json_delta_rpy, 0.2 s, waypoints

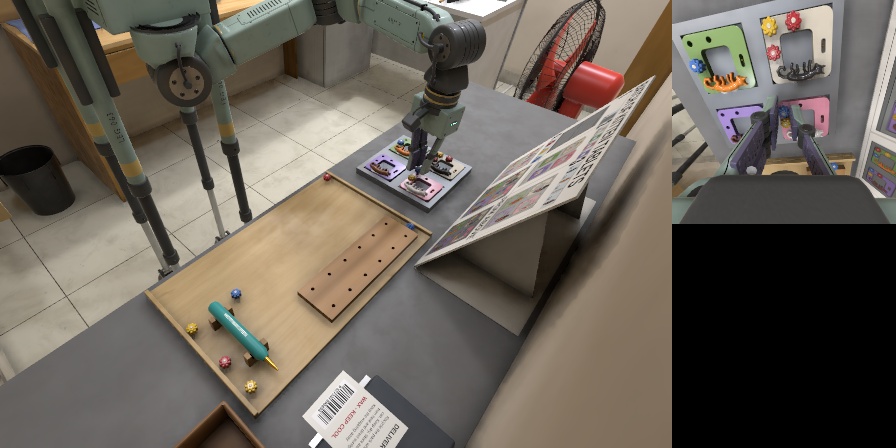R 679 280 50, -4 0 -100, 100 -9 -4, 14. Base. Camera 996 -302 520, -48 50 -72, 70 72 3

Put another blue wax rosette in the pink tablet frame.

{"arm": {"position": {"x": 0.0, "y": 0.0, "z": -5.3}, "rotation": {"roll": 0.0, "pitch": -0.1, "yaw": 0.0}, "grip": 0.08}}
